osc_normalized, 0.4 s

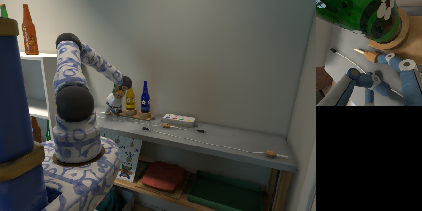R 572 251 38, 25 62 -75, -19 -72 -66, 40, tips 0 28 102, 24 14 146, -24 14 146. Base. Camera -408 -462 424, 89 36 -28, 38 -92 2

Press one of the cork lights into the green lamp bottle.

[0.048, 0.033, 0.013, -0.079, 0.126, -0.344, 0.43, 0.000, 0.000, 0.000, 0.000, 0.000, 0.000, 0.000, 0.000, 0.000, 0.000, 0.000, 0.000]
